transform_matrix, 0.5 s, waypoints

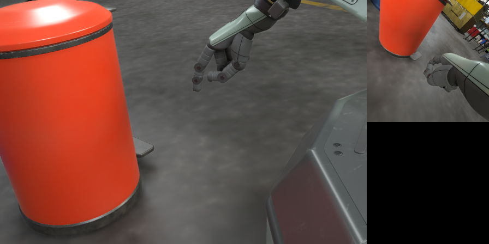R 469 -225 180, -1 0 -100, 100 4 -1, 0, tips 42 93 114, 37 131 145, 7 48 77, -13 45 71. Camera 169 405 475, 50 -73 -47, -85 -52 -10
matrix: -0.040 0.999 -0.008 0.469 0.999 0.040 0.002 -0.225 0.002 -0.008 -1.000 0.180; gripper: 0.000; thumb: 0.042 0.093 0.114; index: 0.037 0.131 0.145; middle: 0.007 0.048 0.077; ring: -0.013 0.045 0.071

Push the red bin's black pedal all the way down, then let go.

matrix: -0.099 0.995 0.002 0.585 0.995 0.099 -0.003 -0.170 -0.003 0.002 -1.000 0.106; index: 0.037 0.132 0.145; middle: 0.007 0.048 0.078
